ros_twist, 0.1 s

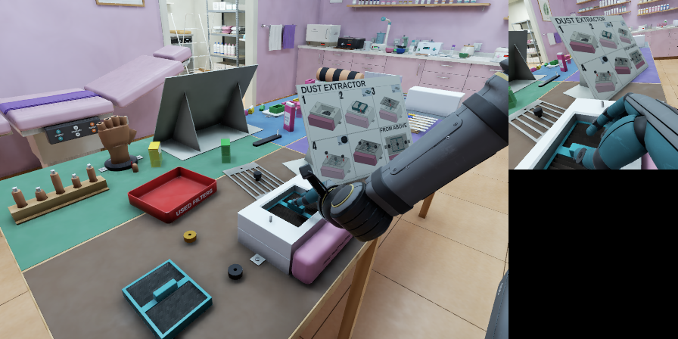R 527 79 94, 79 3 -61, 4 -100 0, 11, tips 13 22 104, 13 56 105, 5 37 62. Base. Camera 254 505 428, 61 -63 -47, -71 -70 2

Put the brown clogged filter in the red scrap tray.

twist: {linear: {x: 0.004, y: 0.002, z: -0.039}, angular: {x: 0.00, y: 0.00, z: 0.00}}
gripper: {position: 0.011}
thumb: {thumb_x: 0.000, thumb_y: 0.000, thumb_z: 0.000}
index: {index_x: 0.000, index_y: 0.000, index_z: 0.000}
middle: {middle_x: 0.000, middle_y: 0.000, middle_z: 0.000}
cmd_vel: {linear: {x: 0.000, y: 0.000}, angular: {z: 0.00}}
